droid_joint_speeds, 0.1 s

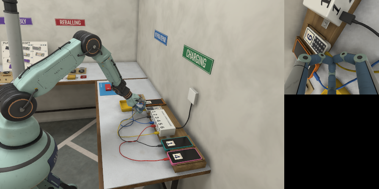R joints -34 48 96 77 -25 129, 571 302 44, 64 0 -77, -77 0 -64, 2, tips 0 -5 130, 9 6 132, -9 6 132. Torso joints 285. Base. Camera 298 -700 708, 23 86 -46, 97 -23 5

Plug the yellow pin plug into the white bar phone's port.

[-0.01, -0.02, 0.05, -0.05, -0.02, 0.07, 0.99, 0.000, -0.043, 0.013, 0.032, 0.018, 0.010, -0.030, 0.019, 0.010, 0.000, 0.000, 0.000, 0.00]
